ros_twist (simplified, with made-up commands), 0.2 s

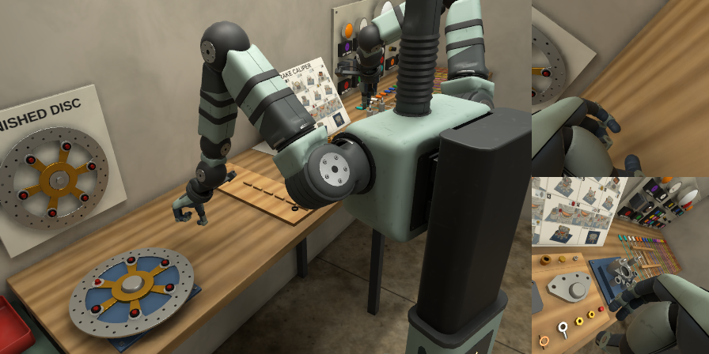R 454 -298 1071, 0 0 -100, 62 -79 0, 23, tips 13 21 104, 20 58 105, 5 57 105, -9 34 55. L 441 339 905, -1 1 -100, -86 -51 1, 20, tips 14 -17 91, 14 -62 92, 6 -37 62, -8 -34 55. Base. Camera -409 618 1511, 75 -45 -49, -55 -83 -8

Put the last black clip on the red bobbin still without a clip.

right_twist: {linear: {x: 0.000, y: 0.000, z: 0.000}, angular: {x: 0.00, y: 0.00, z: 0.00}}
right_gripper: {position: 0.023}
right_thumb: {thumb_x: 0.000, thumb_y: 0.000, thumb_z: 0.000}
right_index: {index_x: 0.000, index_y: 0.000, index_z: 0.000}
right_middle: {middle_x: 0.000, middle_y: 0.000, middle_z: 0.000}
right_ring: {ring_x: 0.000, ring_y: 0.000, ring_z: 0.000}
left_twist: {linear: {x: 0.003, y: -0.235, z: -0.003}, angular: {x: 0.01, y: 0.00, z: -0.32}}
left_gripper: {position: 0.019}
left_thumb: {thumb_x: 0.000, thumb_y: 0.000, thumb_z: 0.000}
left_index: {index_x: 0.000, index_y: 0.000, index_z: 0.000}
left_middle: {middle_x: 0.000, middle_y: 0.000, middle_z: 0.000}
left_ring: {ring_x: 0.000, ring_y: 0.000, ring_z: 0.000}
cmd_vel: {linear: {x: 0.000, y: 0.000}, angular: {z: 0.00}}
